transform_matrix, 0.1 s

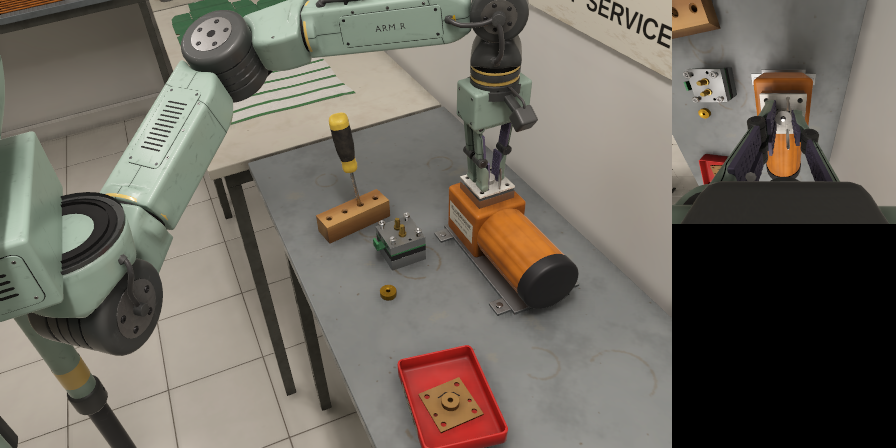R 779 70 131, 0 0 -100, 100 -1 0, 20. Base. Camera 375 -552 665, 19 74 -64, 93 -34 -11
matrix: 0.010 1.000 -0.001 0.779 1.000 -0.010 0.001 0.070 0.001 -0.002 -1.000 0.131; gripper: 0.020
base: 0.000 0.000 0.000

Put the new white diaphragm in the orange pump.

matrix: 0.010 1.000 -0.002 0.779 1.000 -0.010 0.000 0.070 0.000 -0.002 -1.000 0.125; gripper: 0.016
